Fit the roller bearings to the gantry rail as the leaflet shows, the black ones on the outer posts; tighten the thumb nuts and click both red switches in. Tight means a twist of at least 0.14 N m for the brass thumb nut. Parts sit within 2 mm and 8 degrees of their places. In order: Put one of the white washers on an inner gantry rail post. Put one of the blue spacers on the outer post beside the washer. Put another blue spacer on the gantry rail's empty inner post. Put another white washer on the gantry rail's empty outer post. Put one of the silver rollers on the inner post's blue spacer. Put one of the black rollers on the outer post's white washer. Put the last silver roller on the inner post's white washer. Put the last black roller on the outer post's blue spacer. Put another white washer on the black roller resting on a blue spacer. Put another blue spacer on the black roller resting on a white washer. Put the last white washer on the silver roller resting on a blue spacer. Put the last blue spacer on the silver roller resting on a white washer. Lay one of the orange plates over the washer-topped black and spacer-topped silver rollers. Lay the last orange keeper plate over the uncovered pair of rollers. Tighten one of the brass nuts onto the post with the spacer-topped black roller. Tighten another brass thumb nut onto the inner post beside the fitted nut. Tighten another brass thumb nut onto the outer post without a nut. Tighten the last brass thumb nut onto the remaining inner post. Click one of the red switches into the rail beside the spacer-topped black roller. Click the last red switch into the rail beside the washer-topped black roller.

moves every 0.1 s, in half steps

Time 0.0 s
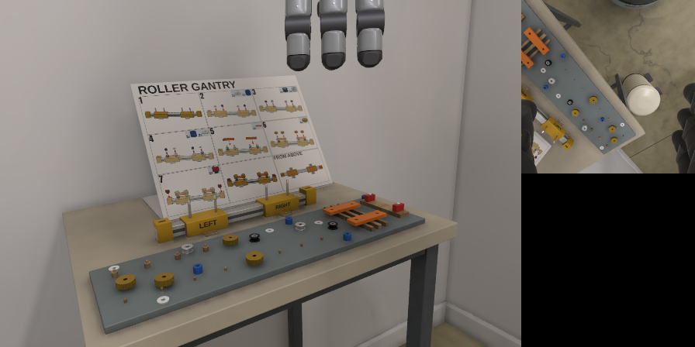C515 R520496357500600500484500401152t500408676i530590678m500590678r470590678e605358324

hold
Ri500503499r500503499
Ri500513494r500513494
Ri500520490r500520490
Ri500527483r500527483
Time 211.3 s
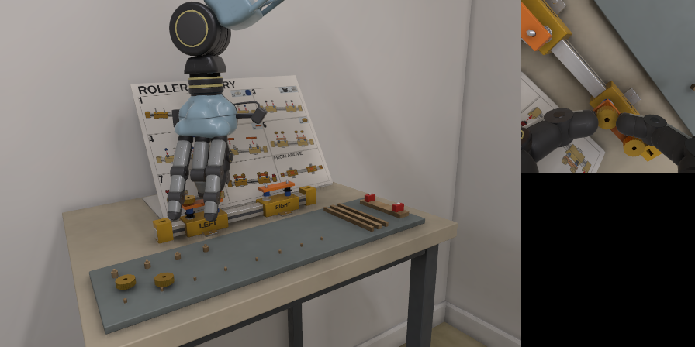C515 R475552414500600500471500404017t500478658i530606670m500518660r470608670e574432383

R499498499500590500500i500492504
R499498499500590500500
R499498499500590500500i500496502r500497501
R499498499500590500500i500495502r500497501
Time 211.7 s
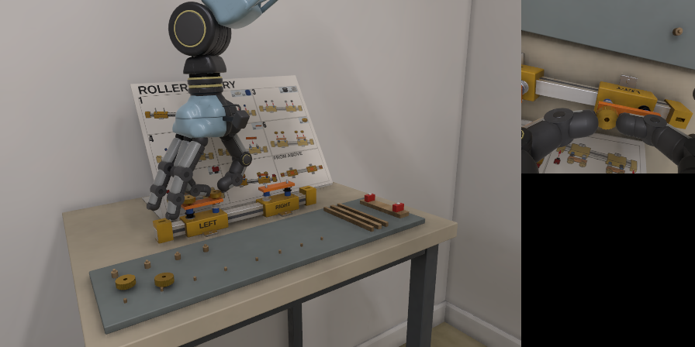C515 R475552414500600500418500442017t500478658i530599675m500518660r470603673e570428379

R499498499501590499500r500496502e482488478
R499498499501588499500i500497501r500495502
R500498500500562500500
Rr500496502
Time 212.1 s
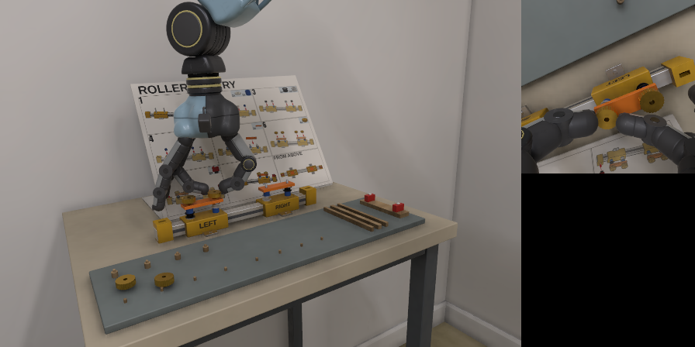C515 R475552414500600500400500498017t500478658i530594676m500518660r470597675e567426375

hold
hold
R500498500500494500500t500503498m500495498r500499500
R499498499500484500500t500501500m500499500r500501499
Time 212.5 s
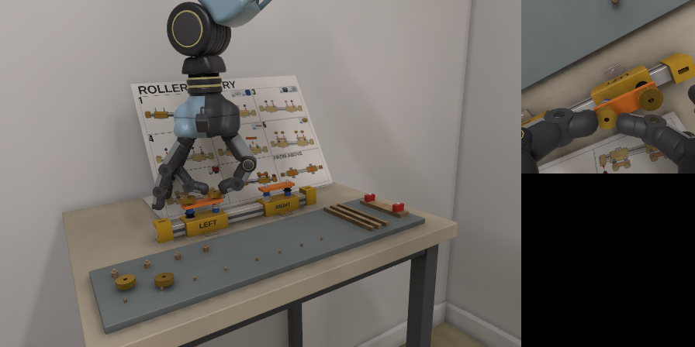C515 R475552414500600500400500498017t500478658i530594676m500518660r470595676e567426375

R500498497500454500500t500499500m500501500
R501498499500424500500
R501498501500408500500t500499500m500502500
R501500501500406500500t500498500i500509496m500503500r500508496
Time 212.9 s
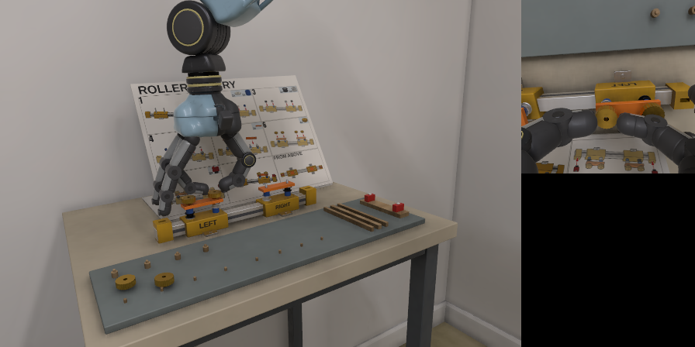C515 R475551414500600500412500452019t500477658i530594676m500519660r470597675e569427378

R503502500500408500500t500499500i500517491r500518490e522518526
R501500499499410501500i500517490m500502500r500520488
R501500501499410501500i500516489r500516489
R500500500500410500500i500514490r500511492
